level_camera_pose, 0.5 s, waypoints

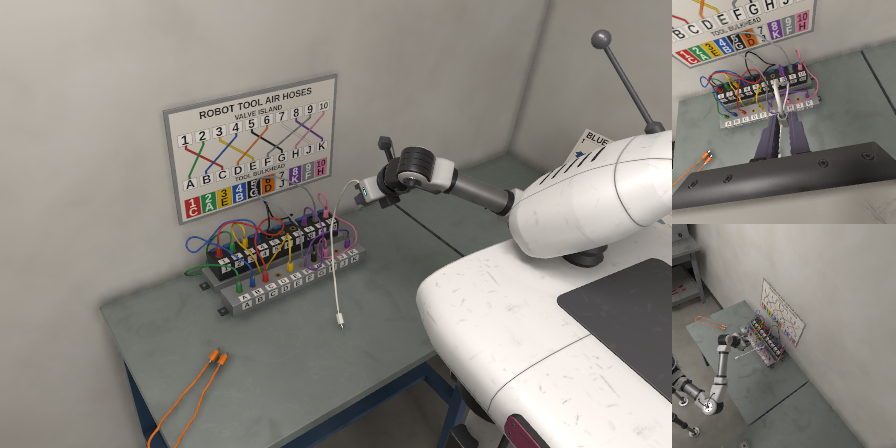R 104 697 1044, -36 73 57, 84 -1 55, 14. Base. Camera 1025, 3 60 80, 100 -6 0
R526674511464573557584499555014 B500500500

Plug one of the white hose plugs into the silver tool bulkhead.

R518712542459569559582499558000
